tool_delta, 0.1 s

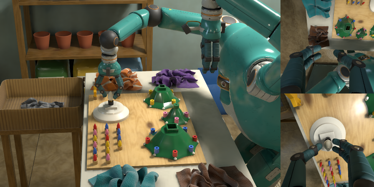R -115 849 1599, 0 100 0, 100 0 -7, 26, tips 0 -22 146, 12 21 147, -12 21 147. L 204 544 1215, 0 100 0, -9 0 100, 31, tips 0 25 145, 12 -24 147, -12 -23 146. Base. Camera 1714, 0 47 88, 100 -1 0

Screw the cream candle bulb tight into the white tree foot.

R499501500501501446499t500500499i500500500m500500500 L500500500500500500501t500500500i500500500m500500500 B500500500
